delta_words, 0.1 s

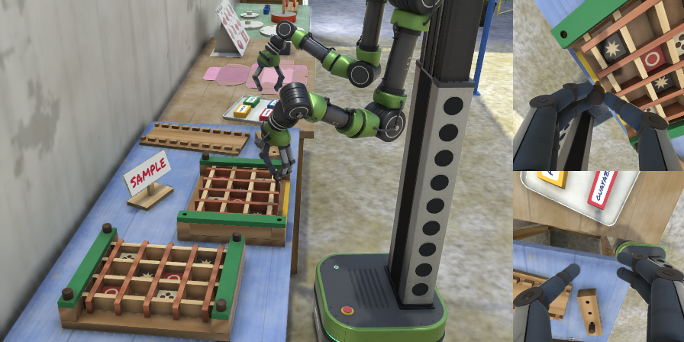R 53 765 2162, 1 100 0, 98 0 18, 48, tips 0 -33 145, 12 32 147, -12 32 147. L 62 746 1400, 4 100 -4, -73 6 68, 12, tips 0 14 144, 12 -15 146, -12 -15 146. Base. Camera 914, 0 47 88, 100 -1 0

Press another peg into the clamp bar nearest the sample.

R right 0 tipaway 0 open 1t500501500i500500500m500499500 L right 2 down 5 near 72 tipnear 1 ccw 5 close 12t500473486i500525488m500525488 B500500500
